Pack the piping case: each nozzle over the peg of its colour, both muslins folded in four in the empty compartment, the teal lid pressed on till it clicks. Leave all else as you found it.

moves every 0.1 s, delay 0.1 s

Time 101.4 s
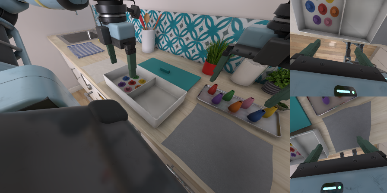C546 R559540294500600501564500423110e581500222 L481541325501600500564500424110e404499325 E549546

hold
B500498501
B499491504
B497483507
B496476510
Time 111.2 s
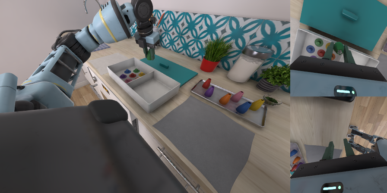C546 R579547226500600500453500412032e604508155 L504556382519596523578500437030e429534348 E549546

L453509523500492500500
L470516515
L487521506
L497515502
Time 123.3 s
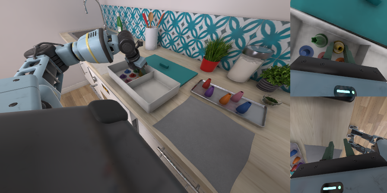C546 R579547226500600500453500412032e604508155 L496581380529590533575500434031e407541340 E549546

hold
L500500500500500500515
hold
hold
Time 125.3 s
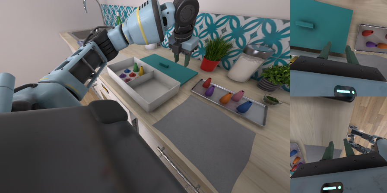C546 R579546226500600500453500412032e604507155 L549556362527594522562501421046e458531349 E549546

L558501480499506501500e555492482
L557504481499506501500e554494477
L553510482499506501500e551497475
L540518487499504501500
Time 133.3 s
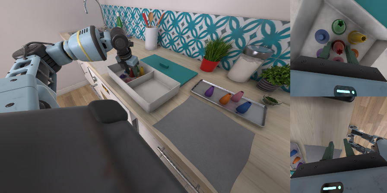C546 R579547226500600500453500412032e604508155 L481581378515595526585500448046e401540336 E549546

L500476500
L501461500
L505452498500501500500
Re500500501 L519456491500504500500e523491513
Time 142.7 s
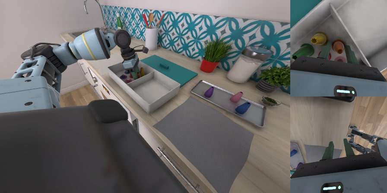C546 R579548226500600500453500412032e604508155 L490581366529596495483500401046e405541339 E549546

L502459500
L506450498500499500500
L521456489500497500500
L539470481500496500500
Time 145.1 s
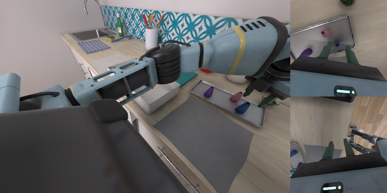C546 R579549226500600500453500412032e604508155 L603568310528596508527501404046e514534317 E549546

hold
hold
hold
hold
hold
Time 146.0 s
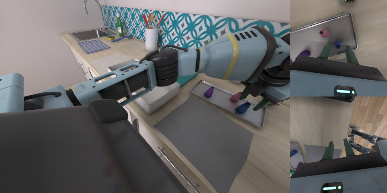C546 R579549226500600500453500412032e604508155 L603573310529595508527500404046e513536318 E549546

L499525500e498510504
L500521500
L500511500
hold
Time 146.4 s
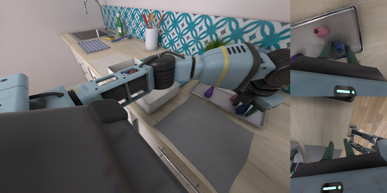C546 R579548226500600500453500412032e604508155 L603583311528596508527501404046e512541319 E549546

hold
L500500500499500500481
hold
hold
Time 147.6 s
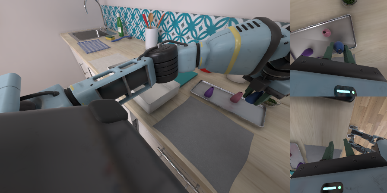C546 R579549226500600500453500412032e604508156 L599562313528595510530500405031e510532321 E549546

L453482530499486500500e463493536
L447495533499485501500e458503537
L445501534500484501500e456505534
L444501534500484501500e452505531
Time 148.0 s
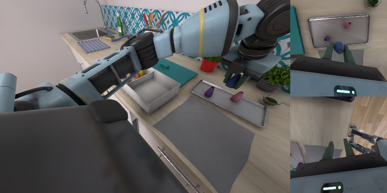C546 R579548226500600500453500412032e604508155 L580557324526595514548500412031e498530332 E549546

L444501533500484501500e453505526
L444502533500483501500e453505522
L445500533500483500500e452503518
L444501534499484501500e451505515
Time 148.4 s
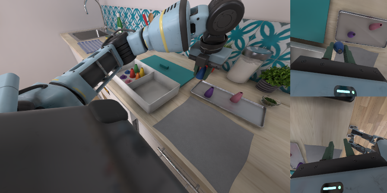C546 R579549226500600500453500412032e604508155 L556557339522595521568500427031e477532344 E549546

L445500534499484500500e451503511
L444501533500484501500
L445499532500484500500
L445501533500484500500
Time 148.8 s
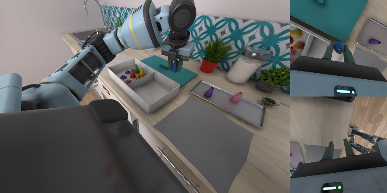C546 R579549226500600500453500412032e604509155 L529558356516595525585500448031e450535350 E549546

L445500533500484501500
L445500532500484501500
L445499533500484500500
L445499533500484500500
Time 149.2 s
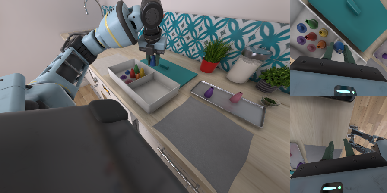C546 R579549226500600500453500412032e604509155 L507558368510596528595500467031e434537349 E549546

L446499532500484500500
L446501532500484501500
L448504531500484501500
L453509527501485500500
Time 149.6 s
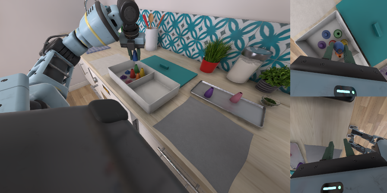C546 R579549226500600500453500412032e604509155 L483558383503596529600500491031e418538345 E549546

L470517517501491500500
L486521508
L497514503
hold
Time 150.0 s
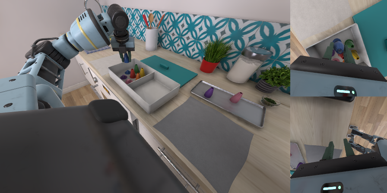C546 R579549226500600500453500412032e604509155 L472565389499595530600500503031e408539341 E549546

L500500499
hold
L500500500
hold
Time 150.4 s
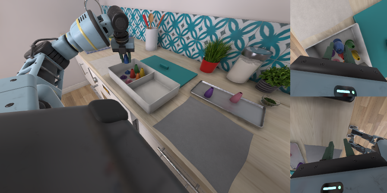C546 R579549226500600500453500412032e604509155 L472566389499595530600500502031e408539340 E549546

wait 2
Re500505500 L500510500e499507500
L500520499
L499524499
L499521500
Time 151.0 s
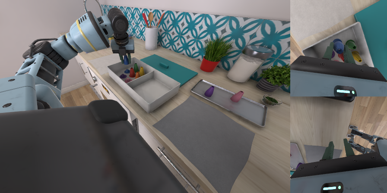C546 R579547226500600500453500412032e604508155 L472568389499595530600500502031e406539340 E549546

L499514500
hold
hold
hold
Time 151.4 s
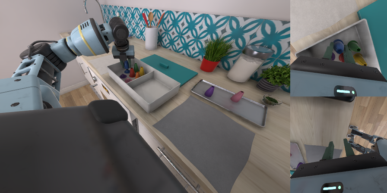C546 R579547226500600500453500412032e604508155 L471574389499595530600500502031e405540339 E549546

hold
L501503499
L501506498
L501509499
L500512499
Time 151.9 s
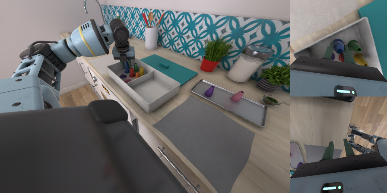C546 R579547226500600500453500412032e604508155 L472576388499595530600500502031e405540339 E549546

L500513500
L500511500
L500507499
hold
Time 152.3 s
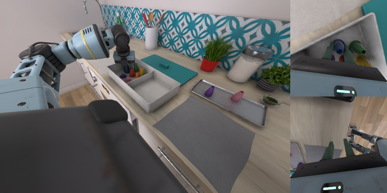C546 R579547226500600500453500412032e604508155 L472581388499595530600500502031e404541338 E549546

hold
L500500500499500500515
hold
hold
hold
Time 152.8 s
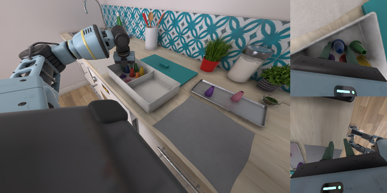C546 R579547226500600500453500412032e604508155 L472581388499596529600500502046e404541338 E549546

L500498500
L500487500
L501473500
L502457500
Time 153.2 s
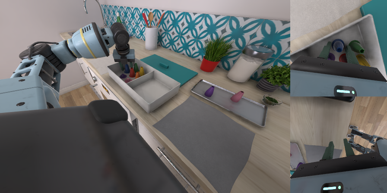C546 R579547226500600500453500412032e604508155 L472577388499596529600500502046e404540338 E549546

L507448497500501500500
L525457488500507500500
L544473479500514500500
L556488473500517501500e536496515
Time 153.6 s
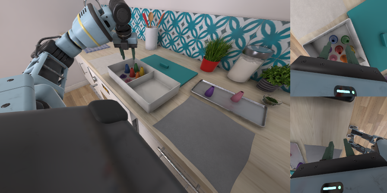C546 R579547226500600500453500412032e604508155 L479558385502596529600500495046e412539342 E549546

L560497471500518501500
L562501470501518500500
L562502470500519499500
L562501470500519499500e545492507
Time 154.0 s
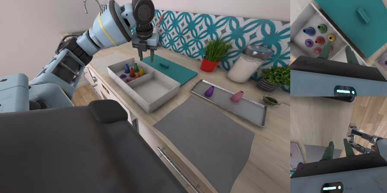C546 R579547226500600500453500412032e604508155 L506556372509595528595500468046e429538348 E549546

L561501470500518500500e545489503
L560500469500518500500e548495501
L561501469500518499500e549498498
L561504470500518500500e553499494
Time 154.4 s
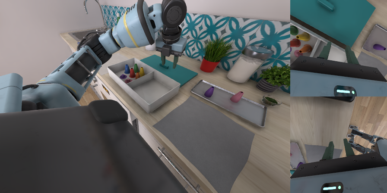C546 R579547226500600500453500412032e604508155 L536557356517596524580500440046e456535349 E549546

L562499470500519499500e552495490
L561501469500519500500e552495486
L560503470500518500500e552496482
L558506471500518499500e548499480
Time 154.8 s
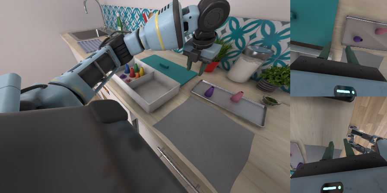C546 R579548226500600500453500412032e604508155 L560558345522596519563501422046e474534346 E549546

L552512473500517499500e541502480
L533520483500511499500
L515523493
L504517500
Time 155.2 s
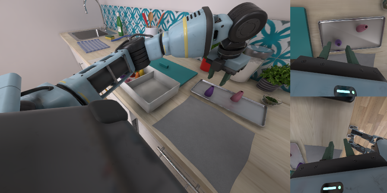C546 R579547226500600500453500412032e604508156 L578563335526596513546500411046e491534338 E549546

L500506501
hold
hold
hold
L500508500
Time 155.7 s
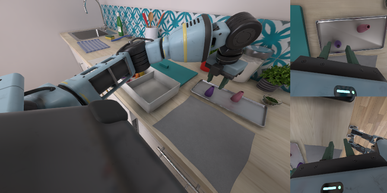C546 R579547226500600500453500412032e604508155 L579566335527595514546500411046e491537338 E549546

L500517499
L499524499
L499526500
L500524500
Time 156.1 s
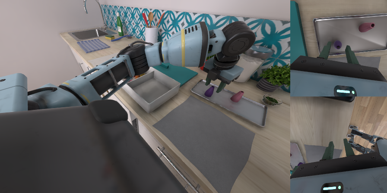C546 R579547226500600500453500412032e604508155 L579573334527595514546500411046e490540338 E549546

L500519499
L500511500
L500504500
hold
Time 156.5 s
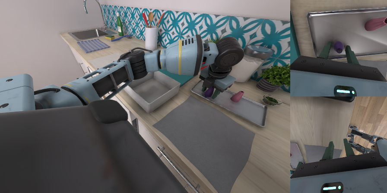C546 R579547226500600500453500412032e604508155 L578581334527595514546500411046e489545338 E549546

hold
L500500500500500500481
hold
hold
hold
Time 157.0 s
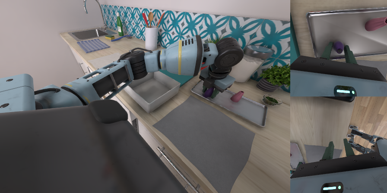C546 R579547226500600500453500412032e604508155 L578581334527595514546500411031e489545338 E549546

L500493500
L500481500e503488499
L500466501e502479499
L498452501e505474497
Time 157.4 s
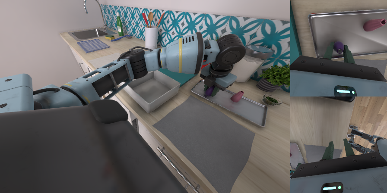C546 R579547226500600500453500412032e604508155 L579577334527595514546500411030e490543338 E549546

L485452505500498501500e495477502
L466462512500495500500e477482512
L449478519500492500500e459494520
L441490522499491500500e451502521
